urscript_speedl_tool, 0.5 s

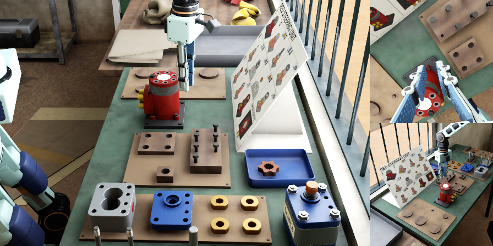R -9 555 1087, -1 100 0, -38 0 -93, 23. Base. Camera 1527, -1 53 85, 100 2 0

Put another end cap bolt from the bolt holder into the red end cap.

speedl(in_tool([0.171, 0.052, 0.116, 0.01, -0.01, -0.30]), a=5)
rq_move(213)
set_base([0.000, 0.000, 0.000])
